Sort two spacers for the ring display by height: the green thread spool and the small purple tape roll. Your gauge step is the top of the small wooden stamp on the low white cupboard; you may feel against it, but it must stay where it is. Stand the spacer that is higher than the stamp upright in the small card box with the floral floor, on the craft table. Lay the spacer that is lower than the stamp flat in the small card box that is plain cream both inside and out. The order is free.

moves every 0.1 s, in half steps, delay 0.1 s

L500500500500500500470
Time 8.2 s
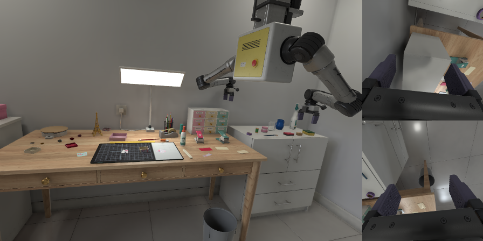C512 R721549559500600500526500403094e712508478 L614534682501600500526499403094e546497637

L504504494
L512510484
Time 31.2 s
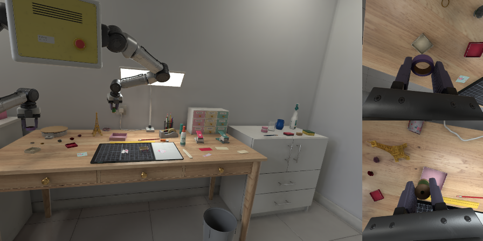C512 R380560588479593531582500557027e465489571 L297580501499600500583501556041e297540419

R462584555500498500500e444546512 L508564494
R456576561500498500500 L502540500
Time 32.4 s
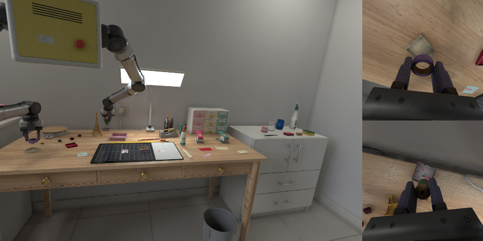C512 R352589624478593530580500559027e426505578 L299592500499600500583500556041e299540418

hold
hold
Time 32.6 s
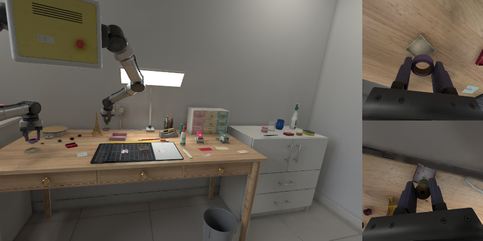C512 R352589624478593530580500559027e426505578 L299592500499600500583500556041e299540418

R498510506 L494512500
R494522510 L490526500498500500500
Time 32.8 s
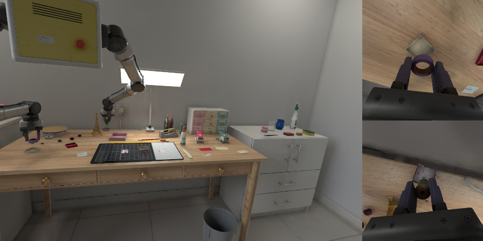C512 R352590624478593530580500559027e425505578 L298593500499600500583500556041e298540418

R490538512 L490542500
R492548508 L492548500
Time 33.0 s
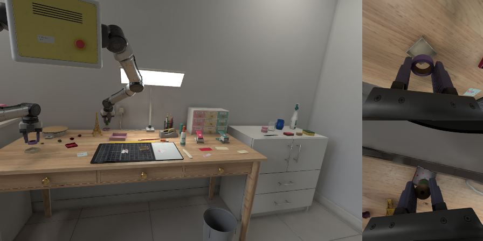C512 R351593626478593530580500559027e422507577 L297597500499600499583501556041e298540419

R498544504 L496544498
R502532500 L498532498
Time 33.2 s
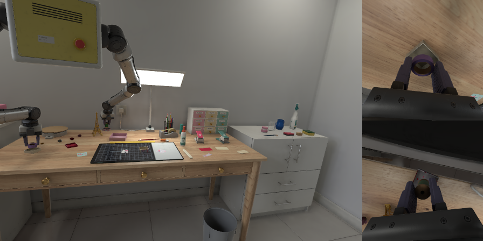C512 R351598626478593530580500559027e418509576 L297602500499600499583501556041e299540420

R500522500 L502522500
R500518500 L502518502
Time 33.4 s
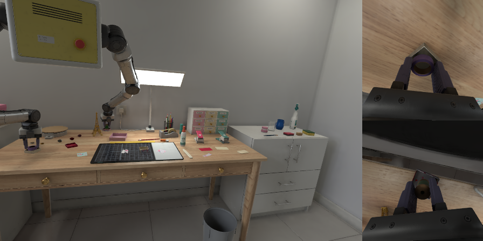C512 R351601626478593530580500559027e417511575 L297604500499600499583501556041e299541420

L500510500
R500504500
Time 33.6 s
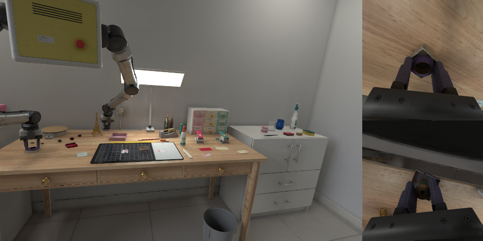C512 R351602626478593530580500559027e416511575 L297605500499600499583501556041e299541421

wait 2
R500500500500500500519 L500500500500500502524
hold
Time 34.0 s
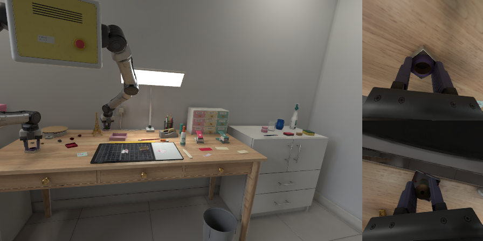C512 R351602626478593530580500559027e415511575 L297605500499600499583501556041e299541420

hold
hold
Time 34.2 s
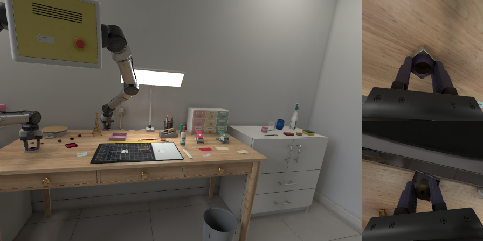C512 R351602626478593530580500559027e415511575 L297605500499600499583501556041e299541421

hold
hold
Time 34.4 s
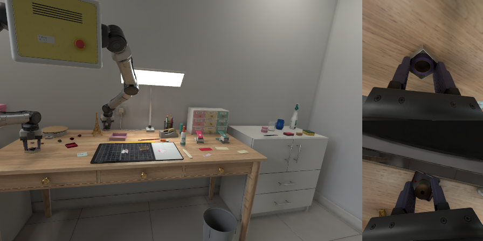C512 R351602626478593530580500559041e415511575 L297605500499600499583502556056e299541421

hold
hold
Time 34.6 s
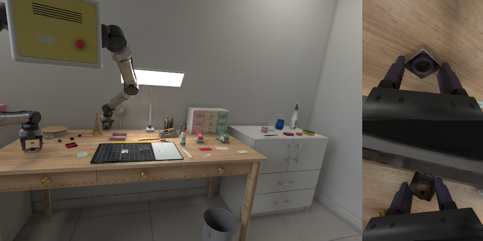C512 R351602626478593530580500559046e415511575 L297605500499600499583501556065e299541421

R500498500
R502490498 L500492500
R504476496 L500478498
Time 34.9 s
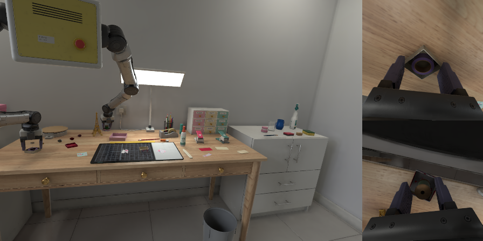C512 R351602626478593530580500559046e416511575 L297605500499600499583502556065e299541420

R508454490 L500456498
R515436482e557468520 L504436496
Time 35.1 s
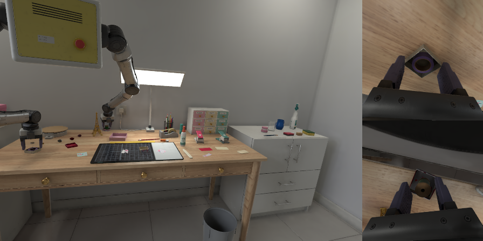C512 R351599625478593530580500559046e420509576 L297602500499600499583502556065e299540419

R529432465 L510420490
R544438449 L519414483
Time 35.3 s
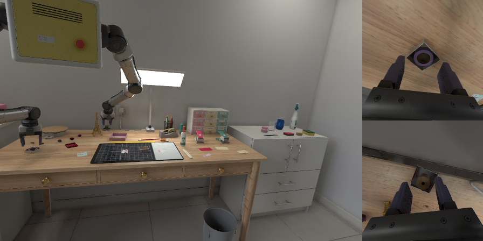C512 R352594624478593530580500559046e424507577 L297597500499600499583502556065e299540419

R558452432 L525422473
R560460428 L527436467
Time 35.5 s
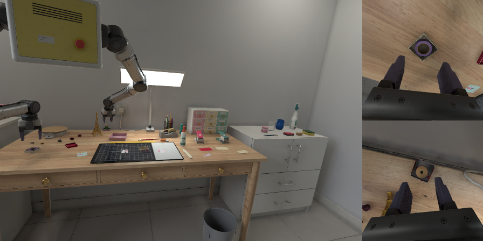C512 R358585618478593530580500559046e437503577 L299586497499600500583501556065e299539415

R558468432 L521456473
R550474441 L515474480
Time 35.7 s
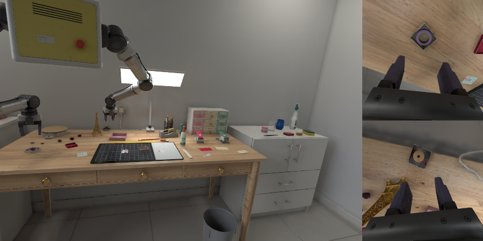C512 R364582610478593530580500559046e446500576 L302580494499600500583501556065e300539412

R537482457 L508490492
R523490473
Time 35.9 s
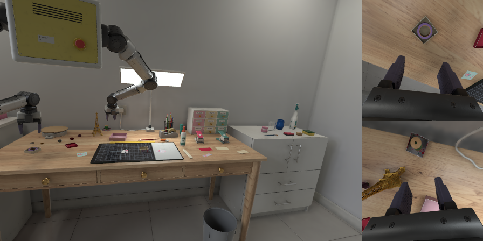C512 R369579605478593530580500559046e451498574 L303578492498600499583502556065e300538411

R510496488e510490502
hold
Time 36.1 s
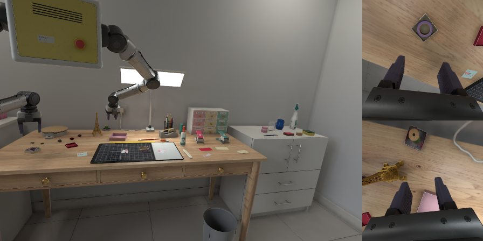C512 R371578602478593530580500559046e453498574 L303578492499600499583502556065e300538411

hold
R500500500
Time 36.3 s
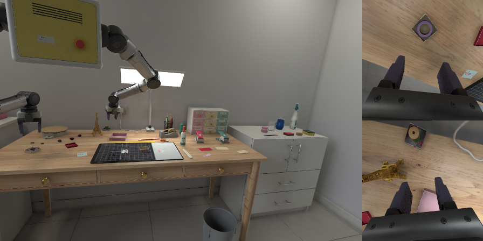C512 R371578602478593530580500559046e452497574 L303578492499600499583502556065e300539411

hold
hold
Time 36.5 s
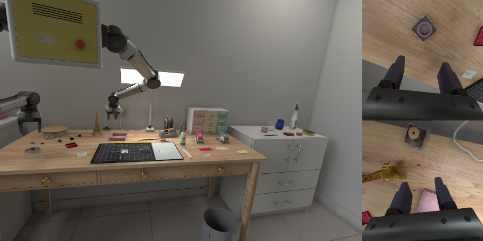C512 R371578602478593530580500559046e452497574 L303578492499600499583502556065e300539411

hold
hold
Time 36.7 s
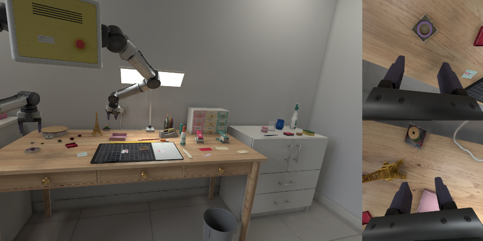C512 R371578602478593530580500559046e452497574 L303578492499600499583502556065e300539411

hold
hold
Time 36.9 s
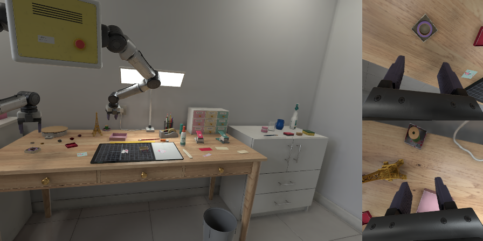C512 R371578602478593530580500559046e452497574 L303578492499600499583502556065e300539411

hold
hold
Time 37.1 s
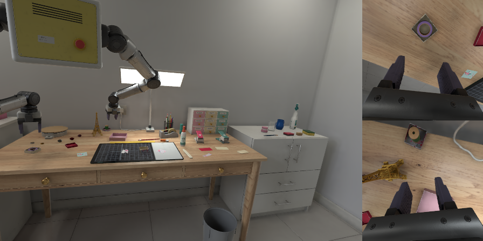C512 R371578602478593530580500559046e452497574 L303578492499600499583502556065e300539411

done
